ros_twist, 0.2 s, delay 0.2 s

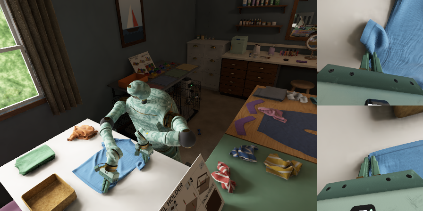R 697 122 17, 54 0 -84, 0 -100 1, 8. L 398 170 15, 0 0 -100, 0 -100 0, 8. Base. Camera 1036 811 920, -69 -54 -49, -59 80 -6

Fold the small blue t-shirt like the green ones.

right_twist: {linear: {x: 0.001, y: -0.019, z: 0.000}, angular: {x: 0.00, y: 0.02, z: 0.00}}
right_gripper: {position: 0.000}
left_twist: {linear: {x: 0.000, y: -0.018, z: 0.000}, angular: {x: -0.01, y: -0.01, z: 0.00}}
left_gripper: {position: 0.001}
cmd_vel: {linear: {x: 0.000, y: 0.000}, angular: {z: 0.00}}
